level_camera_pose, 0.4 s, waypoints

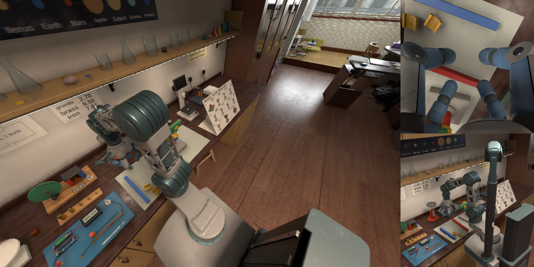R -362 591 370, 0 100 0, -44 0 90, 50, tips 0 -34 158, 35 0 157, 0 35 158, -35 0 157. Base. Camera 777, 0 72 69, 100 0 0
R410648342500600500456500590050t500500500i500500500m500500500r500500500 B500500500

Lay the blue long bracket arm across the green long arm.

R402665332500600500482500598050i501500500
